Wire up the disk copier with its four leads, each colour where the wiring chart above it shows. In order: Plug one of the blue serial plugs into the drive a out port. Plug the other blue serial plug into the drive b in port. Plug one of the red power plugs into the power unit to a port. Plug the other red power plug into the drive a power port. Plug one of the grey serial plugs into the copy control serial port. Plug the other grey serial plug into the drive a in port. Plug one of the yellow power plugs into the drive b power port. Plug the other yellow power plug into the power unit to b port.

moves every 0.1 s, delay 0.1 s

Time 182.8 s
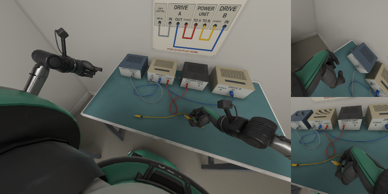C554 R550609298432573505539531587000t518536606i519556607m506545562r490543556l478542551e621555205 L437581359573561530562458434012t517472606i517434608m507456574r490460566l479461560e392577254 E522548

R543502518499522499500t500506496i501493496
R537502519498523494500t501508496i502492496
R532502520496525490500t501510495i502491495
R528502520495526488500t501512494i502489493
R525501521494527487500t501514493i502488492e493524531
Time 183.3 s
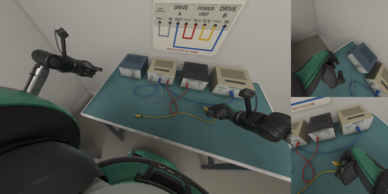C554 R573610309442576529571530563000t518535606i519556608m506545562r490543556l478542551e621554204 L437581359573561530562458434012t517472606i517434608m507456574r490460566l479461560e392577254 E522548

R523502521493527487500t502515491i501486490
R522502522491526487500t503517490i501485490
R521503522490526487500i503485490
R521503522490527487500
R521503523490527489500
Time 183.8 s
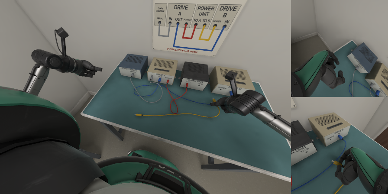C554 R588612320478590537597516518000t518536605i519556607m506545562r490543556l478542551e615566224 L437581359573561530562458434012t517472606i517434608m507456574r490460566l479461560e392577254 E522548

R521504523491525491500
R520504520492522493500
R518504517494519495500e481498534
R514504515497514497500e485496525
R509504512499508498500
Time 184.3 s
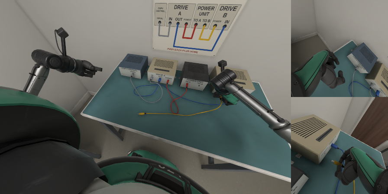C554 R601615331506596526596502473000t519536605i519556607m506545562r490543556l478542551e603570246 L437581359573561530562458434012t517472606i517434608m507456574r490460566l479461560e392577254 E522548

R505502507500504499500
Rt501512494i503488493
Rt500508497i501492496m500500499r500501499
Rt500506497i501493496
Rt500507497
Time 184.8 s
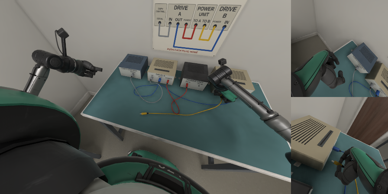C554 R604616335509597525594500465000t518536606i519556608m506545562r490543555l478542551e600570251 L437581359573561530562458434012t517472606i517434608m507456574r490460566l479461560e392577254 E522548

Rm500500501
hold
hold
hold
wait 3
R504501503501499500500
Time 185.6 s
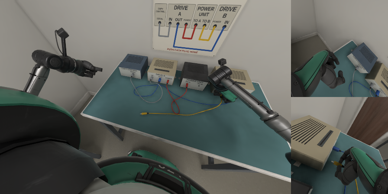C554 R604616335509597525594500465000t518535606i519556608m506545563r490544555l478542551e600570251 L437581359573561530562458434012t517472606i517434608m507456574r490460566l479461560e392577254 E522548

R508501506
R507501507
R503500506
R501499505
R501499504
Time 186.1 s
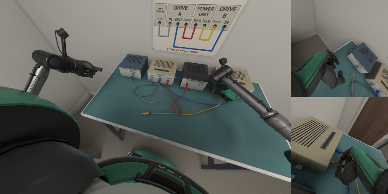C554 R606617338509596525594501466000t518535606i519556608m506545563r490544555l478542551e599569252 L437581359573561530562458434012t517472606i517434608m507456574r490460566l479461560e392577254 E522548

R501499504
R502500504
R502500505
R501499505t502509496i502491495r500500501
R500499504t503511494i502489493
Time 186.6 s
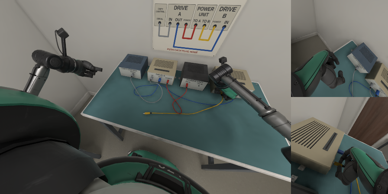C554 R607617340509596525594500466000t517535606i519556608m506545563r490544555l478542551e598569254 L437581359573561530562458434012t517472606i517434608m507456574r490460566l479461560e392577254 E522548

Rt503512493i503488492
Rt503514492i502486491
Rt504516492i502485490
Rt504516491
Ri503484490
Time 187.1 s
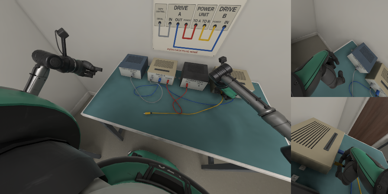C554 R607616340509596525594500466000t516536605i519556607m506545563r490544556l478542551e598569254 L437581359573561530562458434012t517472606i517434608m507456574r490460566l479461560e392577254 E522548

hold
hold
R500500505500502499500t504518489i503483487
R499499507500505499500i503482487
R499499508500505500500 L500500501
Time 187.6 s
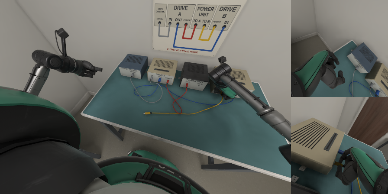C554 R607617341510596525593500464000t516536605i519556608m506545563r490544556l478542551e597569255 L437581359573561530562458434012t517472606i517434608m507456574r490460566l479461560e392577254 E522548

R500499510500503500500t505518489
R501499511
R502499512501500500500
Rt505518489
R501499510
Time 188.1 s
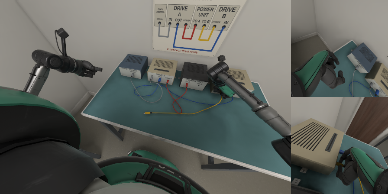C554 R607616343512596524591499460000t515537605i519557608m506545563r490544556l478542551e594568259 L437581359573561530562458434012t517472606i517434608m507456574r490460566l479461560e392577255 E522548

hold
hold
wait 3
R501500509
R502501510
R501500510
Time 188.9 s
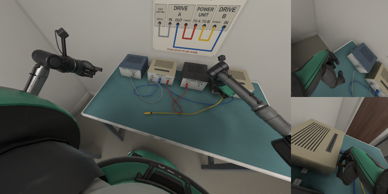C554 R607617343512596525591500460000t514537605i519557608m506545563r490544556l478542551e594568259 L437581359573561530562458434012t517472606i517434608m507456574r490460566l479461560e392577255 E522548

R500498509
R500499509
R501500510
hold
R501499509
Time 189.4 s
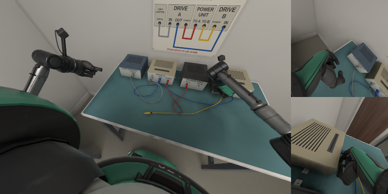C554 R607617344512596525591499459000t513537605i519557608m506545563r490544556l478542551e594568260 L437581359573561530562458434012t517472606i517434608m507456574r490460566l479461560e392577255 E522548

hold
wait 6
R501499502
R501500497
R501500496
hold
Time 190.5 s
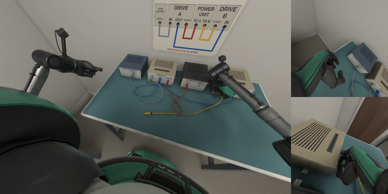C554 R607617342511596525592500460000t515537605i519556608m506545563r490544556l478542551e595569257 L437581359573561530562458434012t517472606i517434608m507456574r490460566l479461560e392577254 E522548

hold
hold
hold
Rt503514492i502486491
Rt501505498i501495498
Rt500499500i500501500
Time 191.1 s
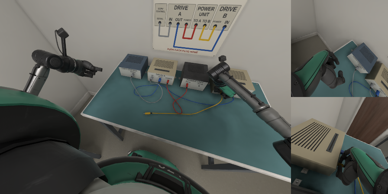C554 R607617342511596525592500460000t516536605i519556608m506545563r490544556l478542551e595569257 L437581359573561530562458434012t517472606i517434608m507456574r490460566l479461560e392577254 E522548

Rt500499500
Rt500498500i499502500
Rt500498500i499502500
Rt500495501i499506500m500499502r500499501l500499501
R500500500t501494501m500499505r500500503
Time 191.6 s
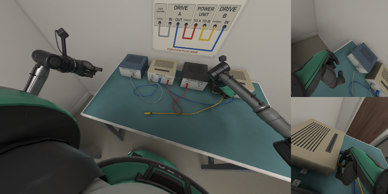C554 R608617342511596525592500460003t515533606i519558608m506545563r490544556l478542551e595569257 L437581359573561530562458434012t517472606i517434608m507456574r490460566l479461560e392577254 E522548

Rt502495501m500500506r500499504l501498505
Rt502500500m500500506r500496505l500499503
R499498499t501502500m500500506r500498506l501499506
R494491495m500499505
R489484490500498500500i499500500r500501503l501499504e510497493
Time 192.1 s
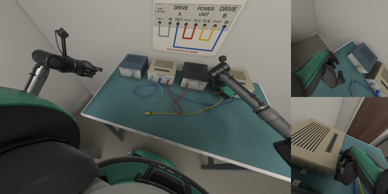C554 R607617342511596525592500460010t517529607i518564608m506544571r490540562l478540555e595569257 L437581359573561530562458434012t517472606i517434608m507456574r490460566l479461560e392577254 E522548

R483481486502490500500r500500502
R477482484504482501500
R473485483508477501500
R471487483511475501500
R471489483513475503500
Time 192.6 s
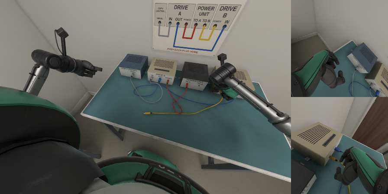C554 R597608335504594534598502482008t517530607i518564608m507543574r490540566l479539559e604569246 L437581359573561530562458434012t517472606i517434608m507456574r490460566l479461560e392577254 E522548

R471491484515475504500e522494458
R471492485515475506500
R471493485515475507500
R469495486514474508500
R467496487512474508500
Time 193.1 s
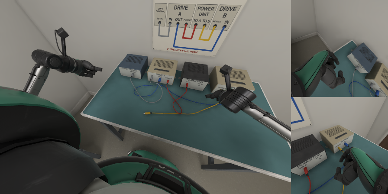C554 R578602326473580554593508535008t517530607i518564608m507543574r490540566l479539559e616565220 L437581359573561530562458434012t517472606i517434608m507456574r490460566l479461560e392577254 E522548

R466497487510475508500
R463498488507475507500
R459499489503475504500e504492494
R457501489501476500500e501497505
R454502490498478496500e498504515
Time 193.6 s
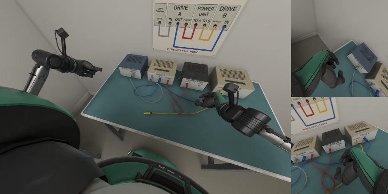C554 R558601320444569545570510571008t517530607i518564608m507543574r490540566l479539559e619561213 L437581359573561530562458434012t517472606i517434608m507456574r490460566l479461560e392577254 E522548

R453504491496480492500e494509524
R452505491495481488500
R452506491495482486500
R452507492496483484500
R452508493498483483500
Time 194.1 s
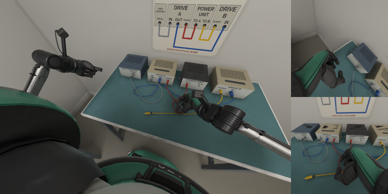C554 R530604313446583516537507592008t517530607i518564608m507543574r490540566l479539559e612568231 L437581359573561530562458434012t517472606i517434608m507456574r490460566l479461560e392577254 E522548

R452510493499483484500e474511544
R453512493500483485500e473507542
R458513495501482488500
R464513496501482491500
R474513499501485495500
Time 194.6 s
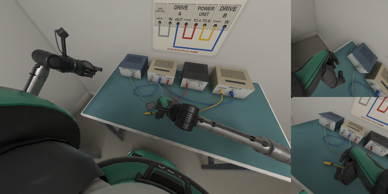C554 R508610309467594502510501600008t517530607i518564608m507543574r490540566l479539559e600572248 L437581359573561530562458434012t517472606i517434608m507456574r490460566l479461560e392577254 E522548

R484512501501489499500
R493507502501494500500
hold
hold
hold
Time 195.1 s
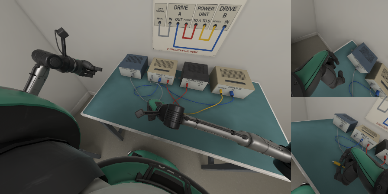C554 R500615309471596498492500600008t517530607i518564608m507543574r490540566l479539559e595573253 L437581359573561530562458434012t517472606i517434608m507456574r490460566l479461560e392577254 E522548

R500500500
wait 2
R501508505499500501500t500499500i500501500
R501517510
R500521510499501501500
R500521509
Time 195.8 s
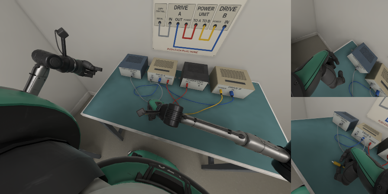C554 R501622312470595497493501600010t517529607i518565608m507543574r490540566l479539559e594575252 L437581359573561530562458434012t517472606i517434608m507456574r490460566l479461560e392577254 E522548

R500517506
R500512502e499502500
R500506500
Ri500501500
hold
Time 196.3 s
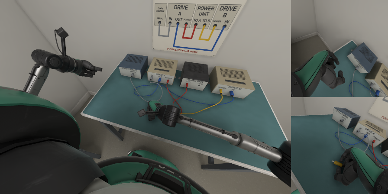C554 R501626314470595497493501600009t517529606i518565607m507543574r490540566l479539559e593576252 L437581359573561530562458434012t517472606i517434608m507456574r490460566l479461560e392577254 E522548

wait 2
Rt500504501i500496501
hold
Rt500504500i500495500
Rt500503500i501495500
Ri501495500
Ri501495500
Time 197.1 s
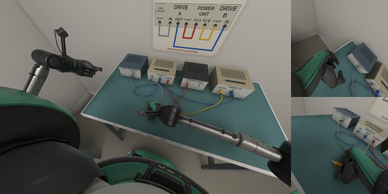C554 R501626314470595497493501600002t518534606i518559608m507543574r490540566l479539559e593576252 L437581359573561530562458434012t517472606i517434608m507456574r490460566l479461560e392577254 E522548

Rt500499500i500499500
Rt500502498i500497498m500500499r500500498l500500499
Rt500505497i500495497m500500497r500500497l500500497
R501503499t501506497i501495497
Rt500507498i501493498m500500497r500500497l501500497
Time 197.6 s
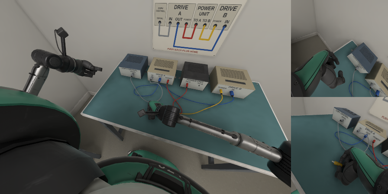C554 R501626314470595497493501600001t518535605i519557607m507544572r490540564l479539557e593576252 L437581359573561530562458434012t517472606i517434608m507456574r490460566l479461560e392577254 E522548

Rm500500497r500500497
Rm500500497l501501498
Rm500500497r500500497l500500498
hold
Rm500500497r500501497l500500498
hold
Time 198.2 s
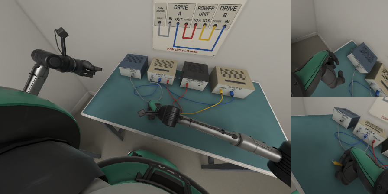C554 R501626314470595497493501600000t518535606i519556607m507544567r491540559l479539554e593576252 L437581359573561530562458434012t517472606i517434608m507456574r490460566l479461560e392577254 E522548

R502499499t501511494i502489494m500501498l500501499
R503492499t502516491i503485491m500501498r499501499
R508484498499501500500t502515492i503487492r499501499l500501499
R515477496499503500500t501511495i502490495m500501498r499501498
R522476494496508501500t501508497i501493497l500501499
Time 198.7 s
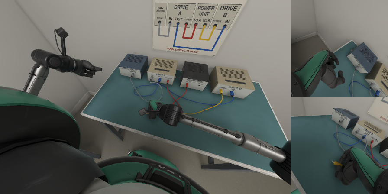C554 R502623313470595497494502600000t518535605i519556607m507545564r490542557l479540552e595574252 L437581359573561530562458434012t517472606i517434608m507456574r490460566l479461560e392577254 E522548

R527477492492515504500t501509496i502492496r500501499l500501499e517490489
R531480490489518509500t502511494i502490494e520490482
R534482489488519513500t502513493i502488493e524491473
R535485489488518517500t502515492i502487492e526491466
R534487490490517520500t502516491i502485491e526489460
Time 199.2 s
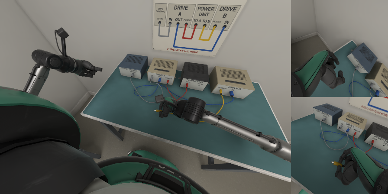C554 R517611309457590493519517597000t518535606i520556608m507545562r490543556l478542551e605570243 L437581359573561530562458434012t517472606i517434608m507456574r490460566l479461560e392577254 E522548

R534489492492518522500t503518489i502484489
R534491494494519523500t502516491i503485491
R534494496495520521500t502514492i503487492
R534495500496523519500t502511494i502489494
R533497504495525515500i502490494
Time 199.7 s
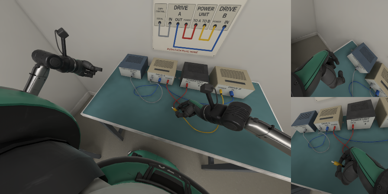C554 R534605305425566503539541582000t518536606i519556608m507545562r490543556l478542551e617563220 L437581359573561530562458434012t517472606i517434608m507456574r490460566l479461560e392577254 E522548

R532500509493526509500t501508496i501493496
R530502515491526504500
R527503520488525499500t501509495i501491495e498505515
R524505523485523497500t501511495i502490494
R523506526483522496500t502513494i503488493
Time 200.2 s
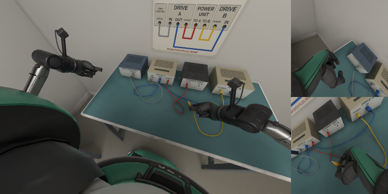C554 R551604313425557532565558549000t518535606i519556608m507545562r490543556l478542551e618561215 L437581359573561530562458434012t517472606i517434608m507456574r490460566l479461560e392577254 E522548

R522507529482520496500t502514492i503486491
R521509531481519497500t502516491i503485491
R521510532482519499500t503517489i504484489
R521511532485519501500
R520511530489518503500
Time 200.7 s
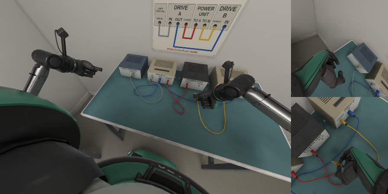C554 R564609329441572537578563501000t518536606i519556608m507545562r490543556l478542551e611566236 L437581359573561530562458434012t517472606i517434608m507456574r490460566l479461560e392577254 E522548

R518511527493517504500t502517490e488499523
R514510522497513504500
R510508518500508502500
R506505512
R502501505500501500500t501515491i503485490
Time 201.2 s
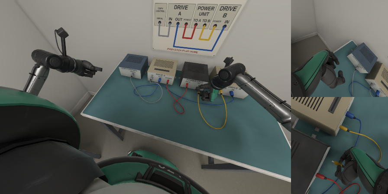C554 R573616343447573544569567473000t518536606i519556608m507545562r490543556l478542551e604567248 L437581359573561530562458434012t517472606i517434608m507456574r490460566l479461560e392577254 E522548

R501500501t501513493i503487492
Rt501509496i502491495r500501499
Rt501507497i502492496
hold
Rt501508496
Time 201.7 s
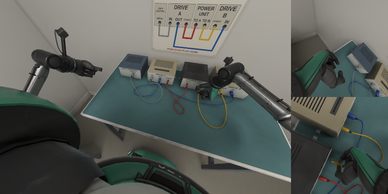C554 R574616344447573544569567473000t518535606i520556608m507545562r490543555l478542551e603567249 L437581359573561530562458434012t517472606i517434608m507456574r490460566l479461560e392577254 E522548

hold
hold
R503501503500502500500
R506502507499504500500
R505501508
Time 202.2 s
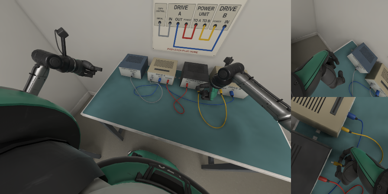C554 R574616344448573544569567472000t518535606i521556608m507545562r490543555l478542551e603567249 L437581359573561530562458434012t517472606i517434608m507456574r490460566l479461560e392577254 E522548

R502500506
R502500505
R502500504500501500500
R501499504
R501499504
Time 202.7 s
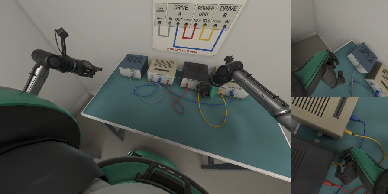C554 R576617348449573545568567469000t518535606i521556608m507545562r490543555l478542551e601567252 L437581359573561530562458434012t517472606i517434608m507456574r490460566l479461560e392577254 E522548

R502499505
R502498506t503510494i500490494r500500501
Rt504512493i501489493
Rt504514492i501487492
Rt504516491i503486491
